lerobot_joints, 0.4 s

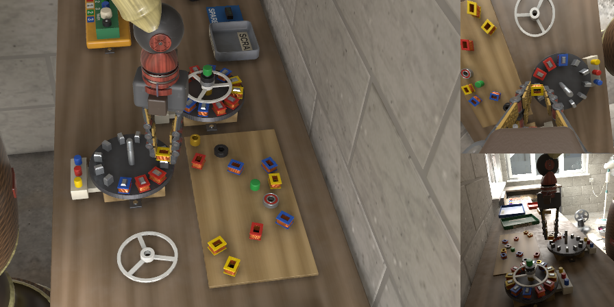R joints 6 10 41 102 1 28 104, 495 -50 94, 0 0 -100, -94 35 1, 27. Torso joints 258. Camera 356 -916 984, 21 66 -72, 96 -26 4
{"j1.pos": 6.4, "j2.pos": 9.7, "j3.pos": 40.6, "j4.pos": 102.1, "j5.pos": 0.6, "j6.pos": 27.6, "j7.pos": 103.6, "grip.pos": 21, "t1.pos": 258.4}

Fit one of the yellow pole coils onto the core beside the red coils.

{"j1.pos": 6.3, "j2.pos": 11.1, "j3.pos": 41.7, "j4.pos": 101.7, "j5.pos": 0.5, "j6.pos": 25.2, "j7.pos": 103.2, "grip.pos": 16, "t1.pos": 258.3}
